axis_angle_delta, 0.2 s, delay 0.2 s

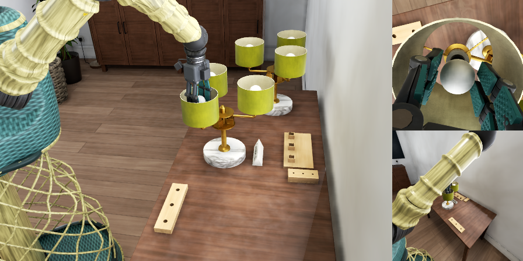R 649 -307 323, 0 0 -100, 93 35 0, 51. Base. Camera 144 -1369 937, 35 77 -53, 89 -46 -7

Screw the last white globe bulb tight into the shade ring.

position: 0.0 0.0 0.0; rotation: 0.00 0.00 1.00 50.7
base: 0.0 0.0 0.0
